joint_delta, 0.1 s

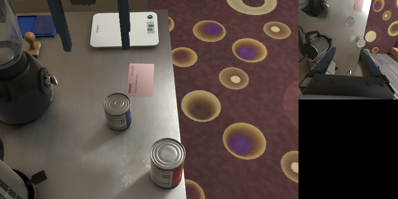R joints 6 108 83 86 72 98 85, 341 -359 386, 0 0 -100, 0 100 0, 80. Torso joints 762. Camera 735 -284 740, -62 1 -79, 3 100 -1

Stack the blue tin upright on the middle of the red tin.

R495489514555520471459500
